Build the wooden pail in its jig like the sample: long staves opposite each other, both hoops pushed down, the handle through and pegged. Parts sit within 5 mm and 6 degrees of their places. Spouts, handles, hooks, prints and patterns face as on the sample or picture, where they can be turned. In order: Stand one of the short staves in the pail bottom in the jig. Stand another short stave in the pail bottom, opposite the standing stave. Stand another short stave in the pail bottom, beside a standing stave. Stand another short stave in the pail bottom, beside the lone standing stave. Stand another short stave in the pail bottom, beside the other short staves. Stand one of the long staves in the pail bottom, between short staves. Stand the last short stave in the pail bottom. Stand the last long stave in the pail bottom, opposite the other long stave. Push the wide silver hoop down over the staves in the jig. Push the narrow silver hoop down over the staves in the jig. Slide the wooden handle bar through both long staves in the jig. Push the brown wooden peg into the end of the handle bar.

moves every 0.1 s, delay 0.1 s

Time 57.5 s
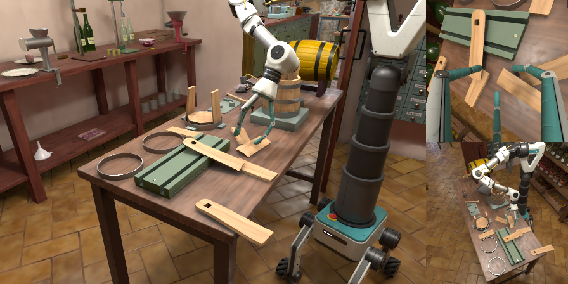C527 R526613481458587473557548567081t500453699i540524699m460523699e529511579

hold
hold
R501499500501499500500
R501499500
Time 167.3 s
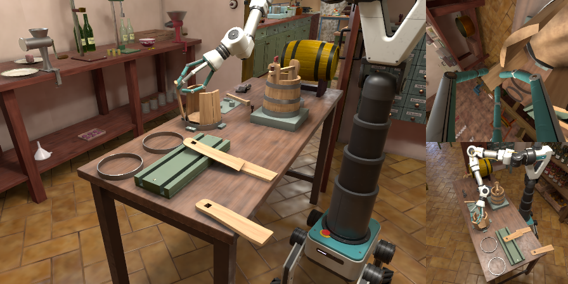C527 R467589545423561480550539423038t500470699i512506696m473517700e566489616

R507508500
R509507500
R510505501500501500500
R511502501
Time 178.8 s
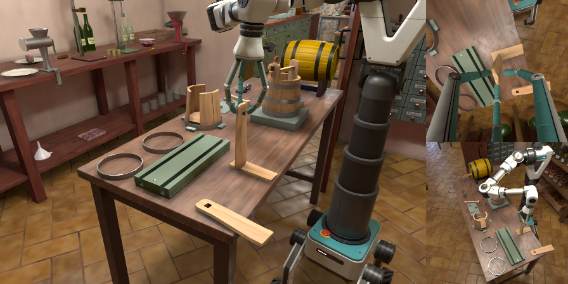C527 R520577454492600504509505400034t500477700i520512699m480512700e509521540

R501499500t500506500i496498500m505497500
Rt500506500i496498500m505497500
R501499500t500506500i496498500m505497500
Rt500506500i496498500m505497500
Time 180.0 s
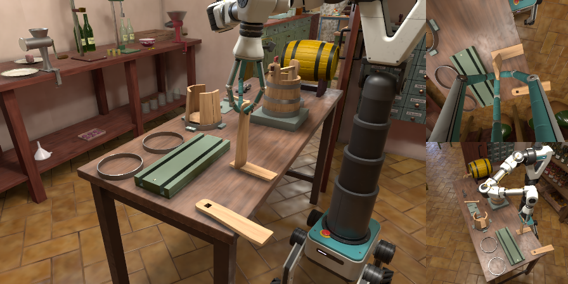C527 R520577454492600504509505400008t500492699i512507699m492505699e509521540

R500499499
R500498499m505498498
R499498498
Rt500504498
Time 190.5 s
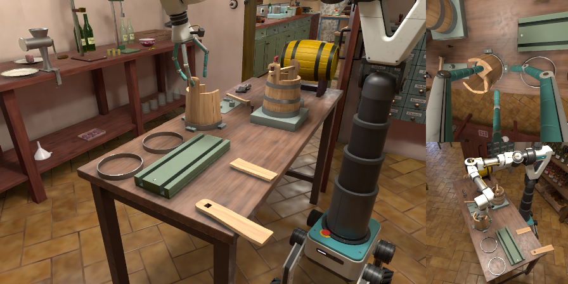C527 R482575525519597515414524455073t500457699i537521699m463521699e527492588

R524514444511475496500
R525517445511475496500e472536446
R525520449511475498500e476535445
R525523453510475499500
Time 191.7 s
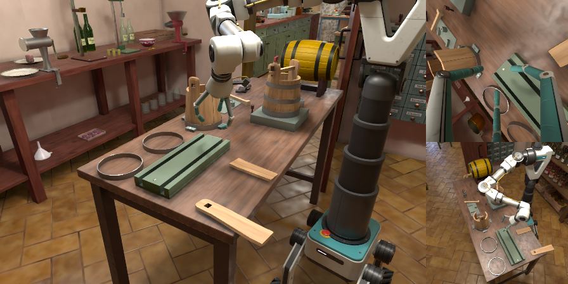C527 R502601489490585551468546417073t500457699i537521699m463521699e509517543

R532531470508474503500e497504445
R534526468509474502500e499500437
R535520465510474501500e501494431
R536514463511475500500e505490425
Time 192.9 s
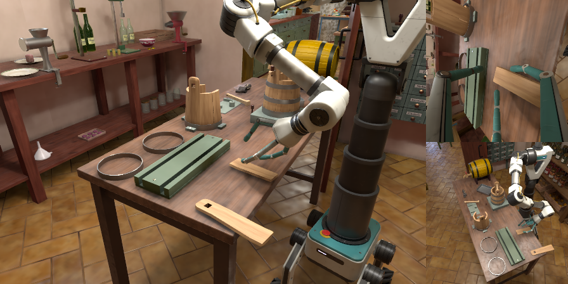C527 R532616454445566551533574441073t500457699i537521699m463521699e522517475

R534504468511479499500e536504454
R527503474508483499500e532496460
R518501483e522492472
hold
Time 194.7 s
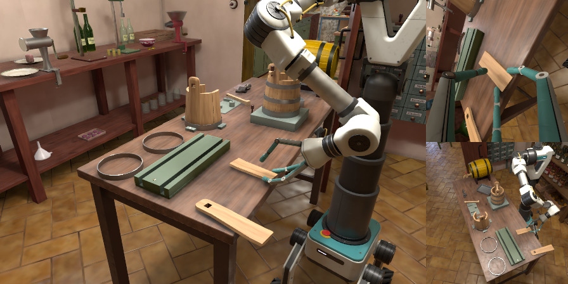C527 R542624444435561545545579458049t500471699i528515700m472515700e537521459

R503503499t500501498i491497497m509497497
R503503499t500506497i485494495m515495495
R503503499m515495496
R503502499
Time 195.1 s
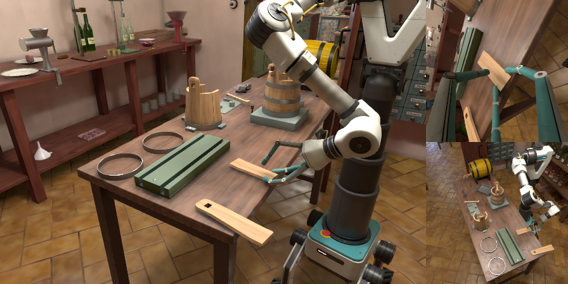C527 R542625444435561545545579458042t500477697i528510698m472510698e537522459

R503502499t500501500
hold
hold
R502501499
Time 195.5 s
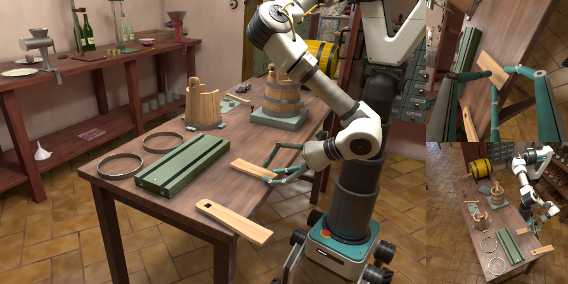C527 R543625443435561545545579458039t500479696i527508698m472508698e538522459

hold
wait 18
R502498500t500499501i488499498m512499498
R502496500t500493502i494503500m506502500
R501495500t500486502i503508501m497507501
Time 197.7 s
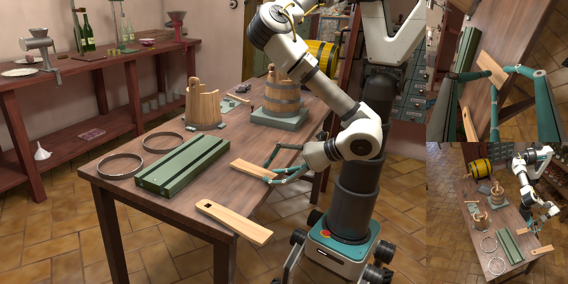C527 R543625443435561545545579458041t500477697i528507698m472507698e538522459

R501495500t500485502i507510501m494510501
Ri506510501m494510501
R501497500i503507501m497508501
Ri502506501m500503500
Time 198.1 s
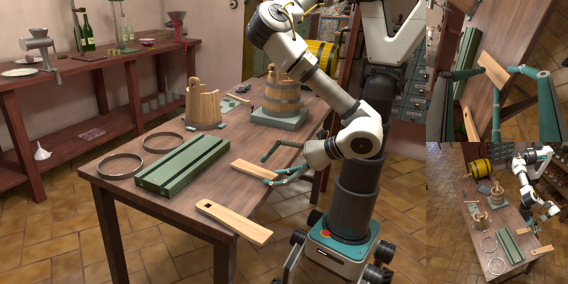C527 R543625443435561545545579458062t500462699i532516699m466518699e538522459

Rt500503500i498502501m503499500
Rt500508500i492498500m508495500
R501500500t500512500i489496500m510494500
R501501500t500506500i499500500m501499500
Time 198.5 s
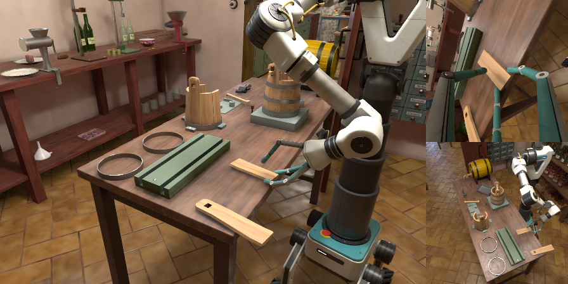C527 R543624443435561545546579458052t500471700i529515700m470516700e537522459

R501501501t500500499i494498498m506498498
R501502501t500502498i489495497m512495497
Rt500508497i484493495m517492495
R500497501498500497500t500507498i484494496
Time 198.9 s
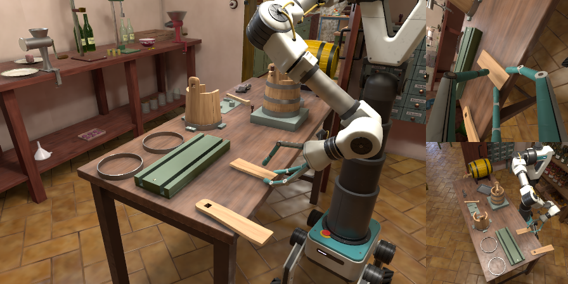C527 R543625443435561545545579458047t500474698i528513699m471514699e538522459

R499491501495500493500m516495496
R496482503491500487500
R494474506488499483500
R492468508485499480500e449457552
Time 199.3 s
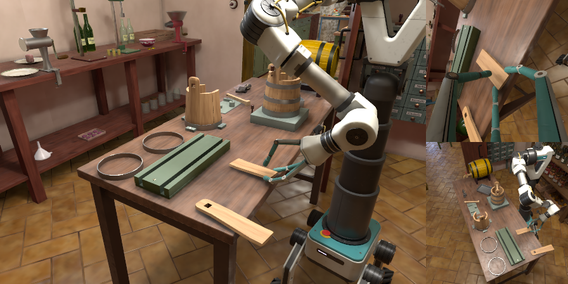C527 R542623444441569542552572454042t500479696i528511698m471511698e533519462

R491465509484499478500
R489465510484499478500
R487466511484499477500
R485468512484499478500
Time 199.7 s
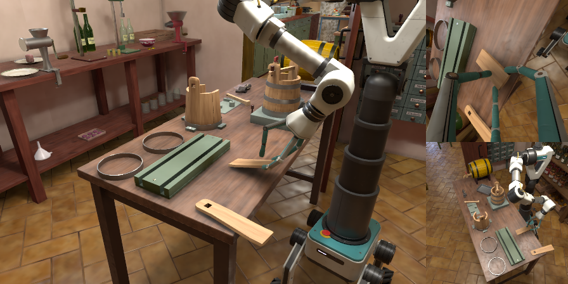C527 R540613446460588526568547444042t500479696i528511698m471511698e514504485

R484470514484499478500
R483472515484499478500
R481473516484499478500
R479476517484499478500
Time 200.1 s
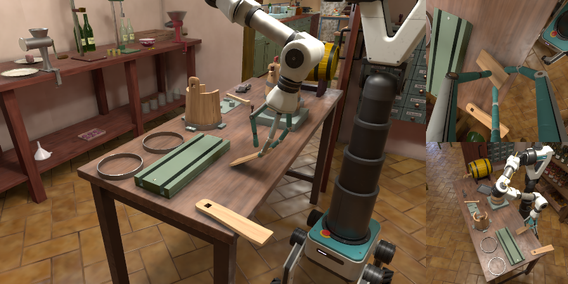C527 R536607449480597512576524439042t500479696i528511698m471511698e507498506

R478479517484499478500
R477482519484499477500
R476485519484500477500
R476488520484500478500
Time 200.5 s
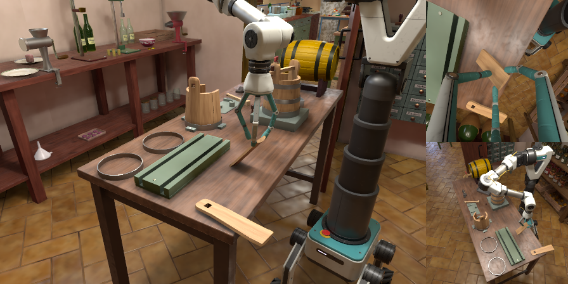C527 R531601453504600496579494439042t500479696i528510698m471511698e505495535

R476490520484500479500
R478492518485500481500
R479494517486500482500
R483494514488500485500
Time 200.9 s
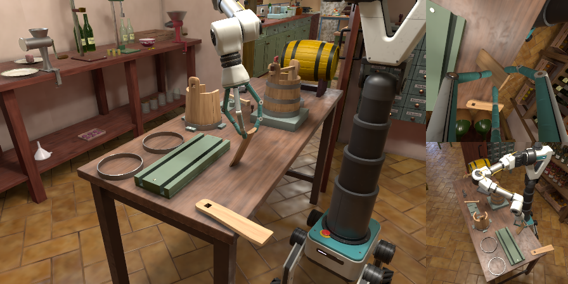C527 R525598458526594480574467442042t500479696i528510698m471511698e510496556

R485493512490500487500
R489491509492500490500
R492490507494500493500
R495492506496500495500
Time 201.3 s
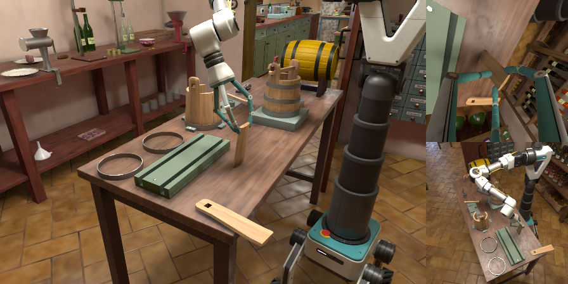C527 R520595461539587469568450446042t500479696i528510698m471511698e513497566

R497493504497500497500
hold
R500497501499500499500
hold
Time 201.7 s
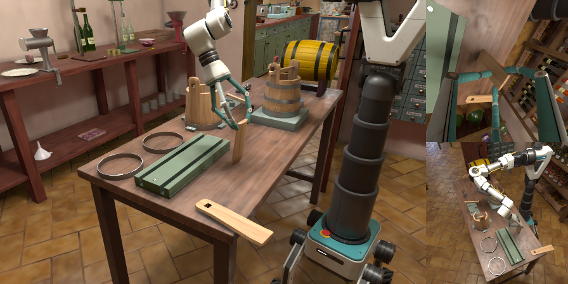C527 R519593462542585467567447448042t500479696i528510698m471511698e514497567

hold
hold
hold
hold
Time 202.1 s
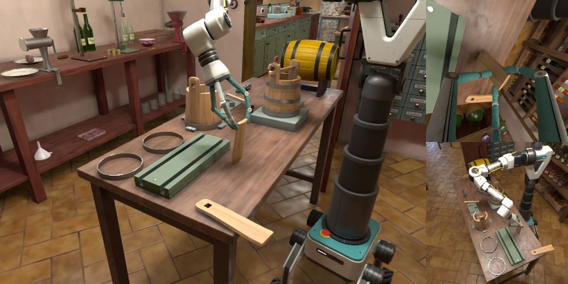C527 R519594462542584467566446448042t500479696i528510698m471511698e514497567

hold
hold
hold
hold
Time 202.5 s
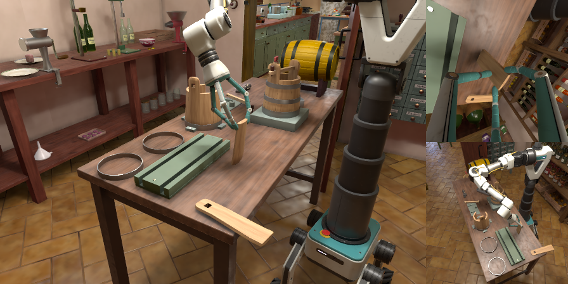C527 R519594462542584467566447448042t500479696i528510698m471511698e514497567

hold
hold
hold
hold
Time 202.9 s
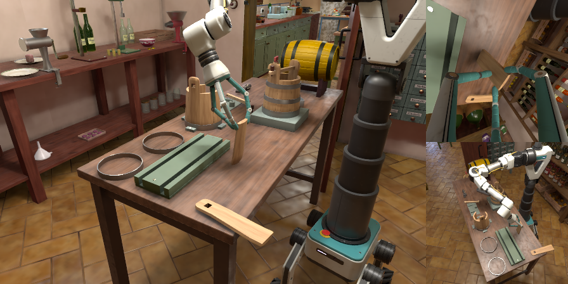C527 R519594462542584467566447448042t500479696i528510698m471511698e514497567

hold
hold
hold
hold
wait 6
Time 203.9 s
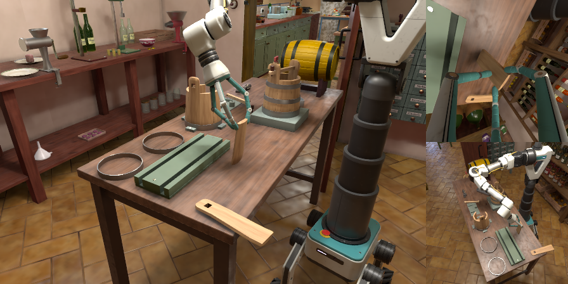C527 R519594462542584467566447448042t500479696i528510698m471511698e514497567

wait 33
R502497504500499500500
R501495508500498500500
R501491517500495500500
R500487527500493500500
R500482539500489500500
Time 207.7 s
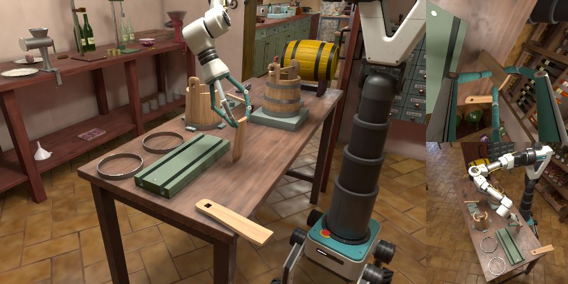C527 R519592466543584469568446450042t500479696i528510698m471511698e515497570

R499478550500487499500
R499474558500484499500
R498472563500482499500
R498470566500481499500
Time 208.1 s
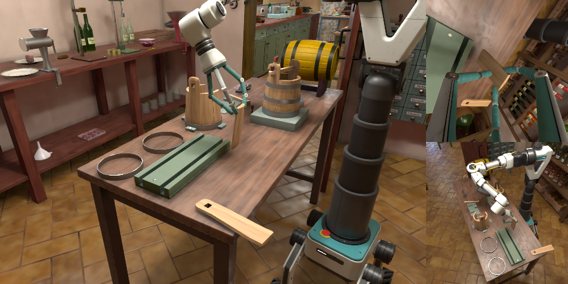C527 R518585482548584475575446461042t500479696i528510698m471511698e521496580

R498470568500481499500
R498470568500481499500
R499473568500481499500e526506528
R498478568500481499500e525508525
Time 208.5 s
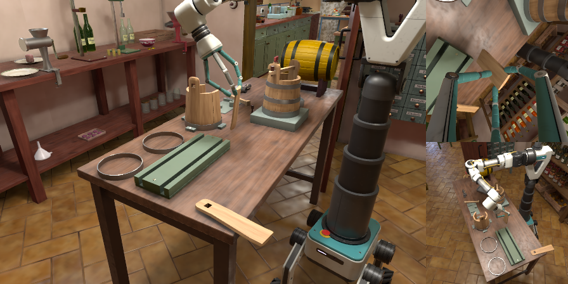C527 R517576504552584484581445477042t500479696i528510698m471511698e529497590

R498485568500481499500
R497494568500481499500
R497502568500481499500
R496511568500481498500
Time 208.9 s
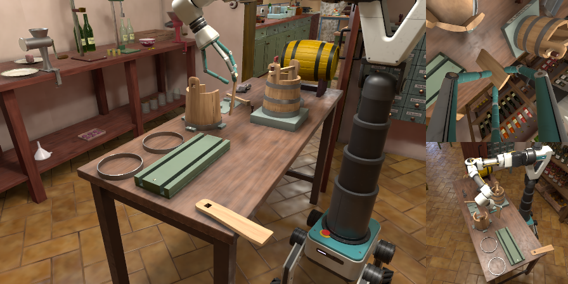C527 R516574525555583494583445494042t500479696i528510698m471511698e537499598

R495517568500481499500
R494521565500481499500e513503510
R493522561501482499500e510502508
R491521549501485500500e504501503
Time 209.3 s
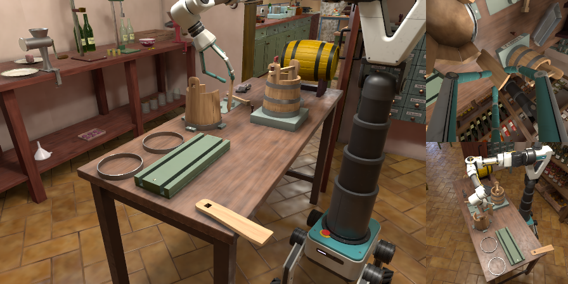C527 R514580546556582505582443510042t500479696i528510698m471511698e542500602

R490518536501488500500e499501499
R488514519
R487511508500495500500
R489507501
